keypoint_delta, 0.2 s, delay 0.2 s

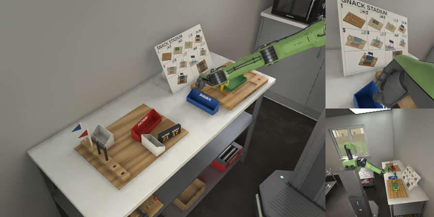R 194 962 1290, -33 93 13, 2 -13 99, 12, tips 15 34 124, 21 60 125, 4 61 125, -13 62 121. Base. Camera 1917, 0 65 76, 100 0 0

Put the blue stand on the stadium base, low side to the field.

R516502490486494510505496516t500500500i500500501m500501499r500500500 B500500500
